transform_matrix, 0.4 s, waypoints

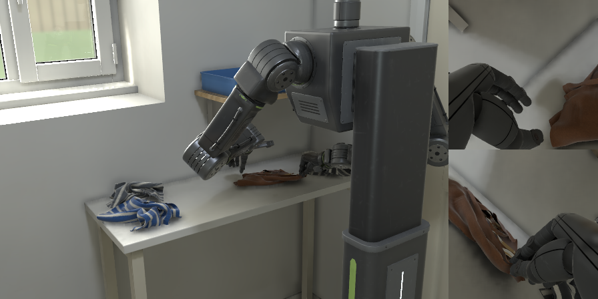R 412 -183 837, 50 0 -87, 87 0 50, 0, tips 13 36 105, 18 44 106, 3 40 106, -11 38 102, -24 40 92. L 516 22 877, 25 -9 -96, -96 13 -26, 30, tips 12 -18 105, 18 -60 106, 3 -60 105, -11 -61 102, -23 -62 92. Base. Camera -828 902 1420, 82 -50 -29, -53 -85 -3
right matrix: -0.003 0.867 0.499 0.412 1.000 0.001 0.005 -0.183 0.003 0.499 -0.867 0.837; gripper: 0.000; thumb: 0.013 0.036 0.105; index: 0.018 0.044 0.106; middle: 0.003 0.040 0.106; ring: -0.011 0.038 0.102; little: -0.024 0.040 0.092
left matrix: -0.148 -0.956 0.254 0.516 -0.988 0.129 -0.088 0.022 0.051 -0.264 -0.963 0.877; gripper: 0.030; thumb: 0.012 -0.018 0.105; index: 0.018 -0.060 0.106; middle: 0.003 -0.060 0.105; ring: -0.011 -0.061 0.102; little: -0.023 -0.062 0.092
base: 0.000 0.000 0.000

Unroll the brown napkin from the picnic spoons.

right matrix: -0.003 0.866 0.499 0.412 1.000 0.001 0.004 -0.183 0.003 0.499 -0.866 0.837; thumb: 0.018 0.073 0.081; index: 0.015 0.021 0.094; middle: 0.005 0.028 0.099; ring: -0.011 0.039 0.102; little: -0.023 0.040 0.092
left matrix: -0.570 -0.820 0.052 0.558 -0.821 0.565 -0.084 -0.043 0.039 -0.091 -0.995 0.851; gripper: 0.029; thumb: 0.012 -0.019 0.105; ring: -0.011 -0.060 0.102
